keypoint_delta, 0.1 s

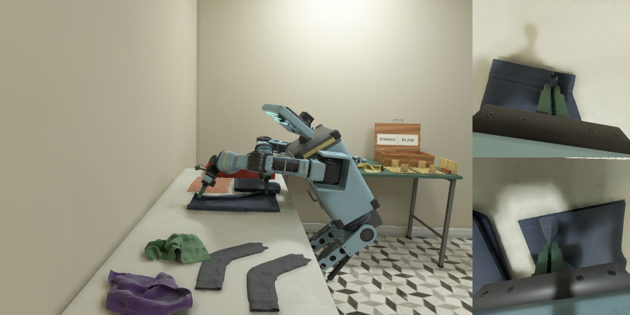R 191 561 1907, 2 94 -35, 5 -35 -94, 3. L -188 563 1803, -44 88 -20, 4 24 97, 5. Base. Camera 597, 0 19 98, 100 -3 0

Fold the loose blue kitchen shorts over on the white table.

R500510506502497490500499499 L502506502498497495498499504 B500500500
